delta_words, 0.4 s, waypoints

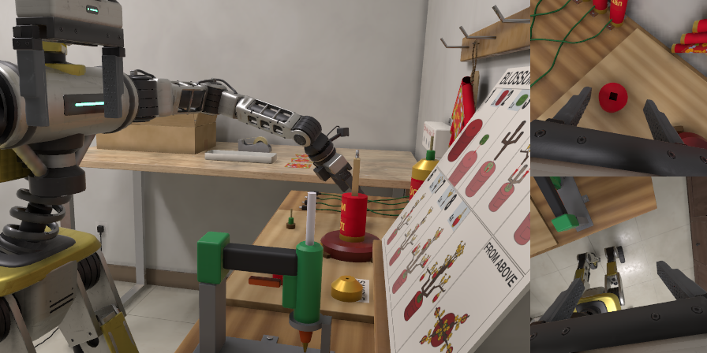R -206 39 530, 0 100 0, -33 0 -95, 110. L 235 281 1215, 62 76 20, 30 0 -95, 80. Base. Camera 392, 0 20 98, 100 -2 0

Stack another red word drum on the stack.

R right 0 L right 8 down 5 away 9 cw 2
